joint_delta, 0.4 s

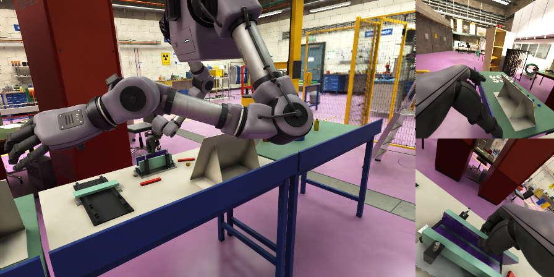R joints -42 29 86 -24 -44 111, 142 -551 96, 1 -1 -100, 29 -96 1, 6, tips 15 35 124, 21 56 125, 5 56 125, -12 43 56, -28 41 51. L joints -18 30 132 29 -41 52, 459 262 427, 40 -63 -66, -91 -32 -24, 96, tips 15 12 123, 26 -105 124, 5 -106 125, -16 -106 122, -40 -102 103. Torso joints 764. Base. Camera 336 831 569, -35 -89 -28, -92 38 -4

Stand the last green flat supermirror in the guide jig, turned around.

R527482451477527504494t505532485i499482492m500485491r500500500l500500500 L500499500501500499500t500500500i500500500m500500500l500500500
